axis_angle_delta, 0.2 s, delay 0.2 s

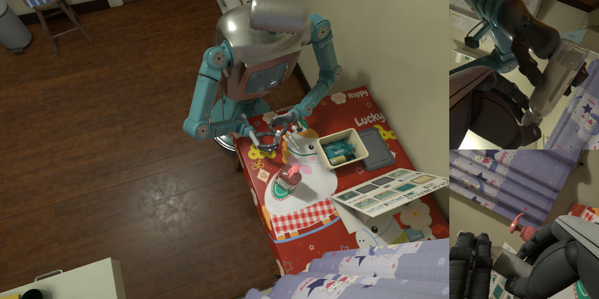R 439 -73 842, 44 83 34, 89 -46 -2, 25, tips 15 25 125, 21 65 126, 4 66 125. L 430 -74 907, 71 -55 43, 56 82 12, 16, tips 14 -29 124, 22 -62 126, 4 -58 125. Base. Camera 834 -537 2061, -34 17 -93, 39 92 3

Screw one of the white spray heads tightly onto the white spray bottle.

right position: 0.2 -0.1 0.0; rotation: -0.04 -0.11 0.99 18.3; gripper: 1.0; thumb: 0.2 2.0 -0.6; index: -0.1 -1.5 -0.5; middle: 0.0 -0.5 -0.2
left position: 0.0 0.1 -0.2; rotation: 0.05 0.11 -0.99 17.3; gripper: 0.1; thumb: 0.0 -1.8 -0.6; index: -0.1 1.2 -0.4; middle: 0.0 0.7 -0.3
base: 0.0 0.0 0.0
